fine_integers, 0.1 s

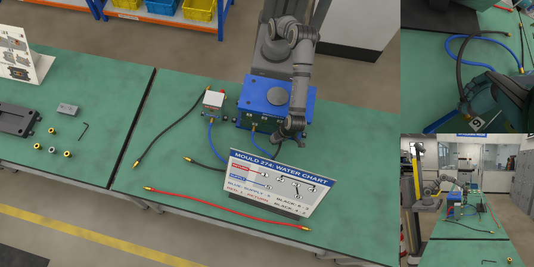R 518 99 55, -32 37 -87, 31 -83 -46, 21, tips 13 22 104, 17 56 105, 4 56 105. Base. Camera 1066 -46 1268, -38 -16 -91, -25 97 -7
51777,9901,5479,-26288,-5257,3417,2122,1251,2245,10412,1744,5611,10485,356,5642,10484,0,0,0

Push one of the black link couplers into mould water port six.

51772,9876,5496,-26282,-5231,3397,2113,1233,2203,10407,1740,5649,10496,358,5588,10485,-17,-4,0
